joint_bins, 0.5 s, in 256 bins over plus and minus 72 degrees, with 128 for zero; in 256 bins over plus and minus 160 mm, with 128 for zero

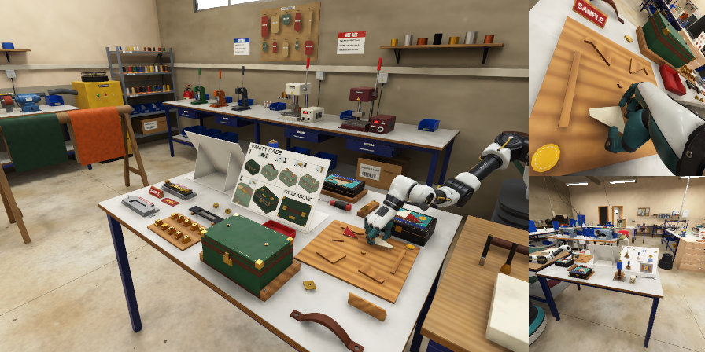R joints 64 21 53 7 -72 9, 698 -460 835, 0 0 -100, 93 -37 0, 25, tips 16 19 107, 16 74 107, 6 44 72, -10 40 64, -21 39 58. Torso joints 221. Base. Camera 1649 -188 1457, -71 -60 -37, -65 76 0

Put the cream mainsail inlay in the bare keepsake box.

130 128 130 128 124 128 28 129 130 128 129 127 128 128 128 124 128 129 125 127 129 126 128 128 128 128
